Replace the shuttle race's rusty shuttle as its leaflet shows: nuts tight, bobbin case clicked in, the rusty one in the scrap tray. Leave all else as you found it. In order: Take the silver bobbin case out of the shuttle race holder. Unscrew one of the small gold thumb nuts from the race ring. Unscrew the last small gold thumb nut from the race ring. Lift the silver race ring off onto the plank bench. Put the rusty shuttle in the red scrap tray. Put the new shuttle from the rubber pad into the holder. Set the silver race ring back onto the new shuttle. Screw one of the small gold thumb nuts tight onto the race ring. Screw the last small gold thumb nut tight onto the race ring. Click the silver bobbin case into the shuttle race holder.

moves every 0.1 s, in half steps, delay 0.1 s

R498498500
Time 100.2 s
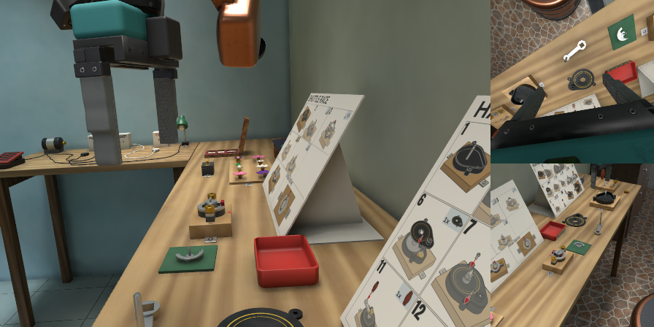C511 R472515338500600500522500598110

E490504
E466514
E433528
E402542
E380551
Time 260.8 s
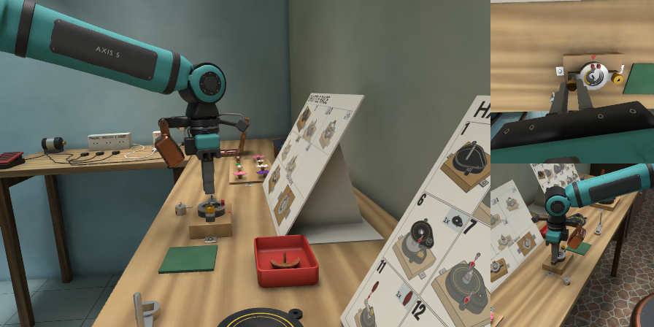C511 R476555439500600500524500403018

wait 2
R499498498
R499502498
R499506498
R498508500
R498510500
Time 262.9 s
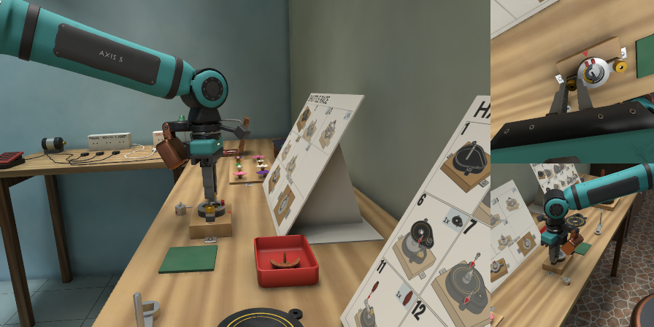C511 R476558439500600500467500406018

R497498497502644499500
R498498497502644499500
R496498496500644500500
R496498495500644500500
R495498496500644500500
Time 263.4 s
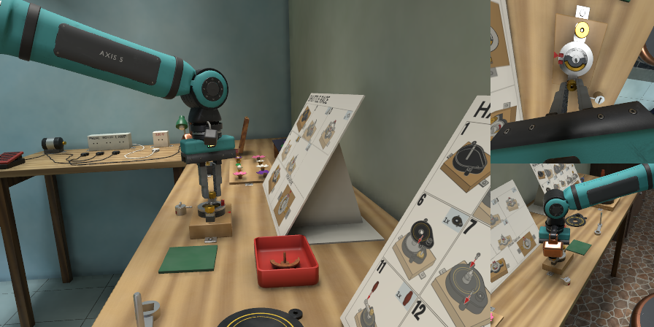C511 R477558440500600500403500478018

R495498495500644500500
R496498494500644500500
R495498495500644500500
R493498494500644500500
R494498494498644501500
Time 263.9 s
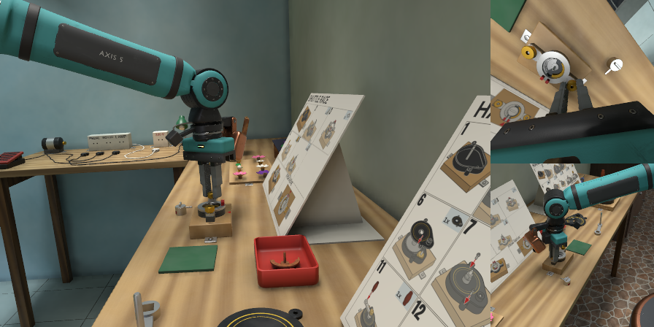C511 R477558440501600501429500571018

R493498496499644501500
R493498496499644502500
R493498497499644502500
R492498497502644502500
R494498498500644502500
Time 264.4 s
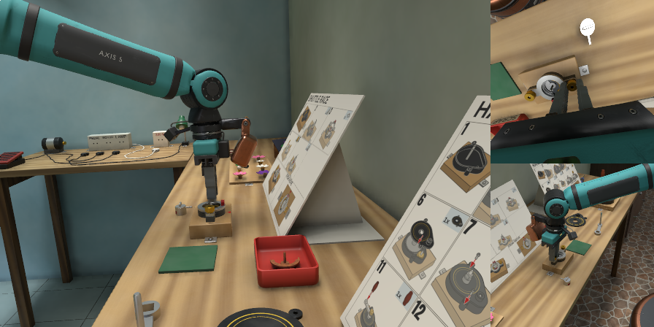C511 R477558439501600500523500597018

R493498497500642502500
R493498499501642502500
R494498499501644502500
R494498500501644501500
R496498500503644502500
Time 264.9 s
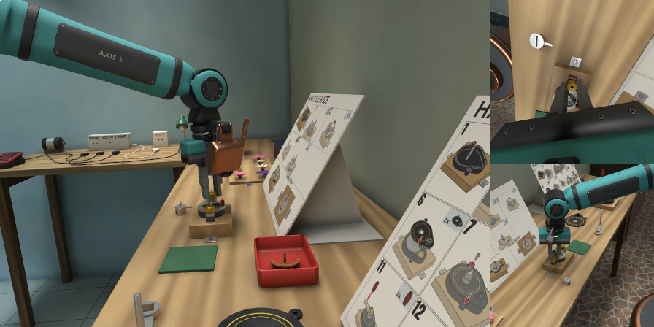C511 R477558439501600499595499533018

R496498501502644501500
R496498499502644500500
R496498500502636500500
R496498501502598499500
R498498501503556501500
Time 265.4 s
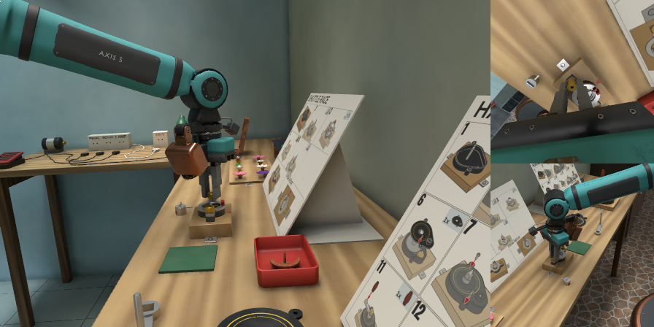C511 R477558439501600499582499443018

hold
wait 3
R499498498500500500500
hold
hold
hold
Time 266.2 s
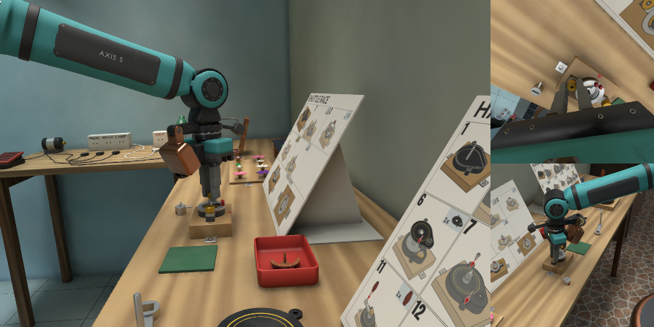C511 R477558439500600500576500434018

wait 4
R499496498500500500510
R499496498500500500507
R497496500
hold
R497498500502488499500
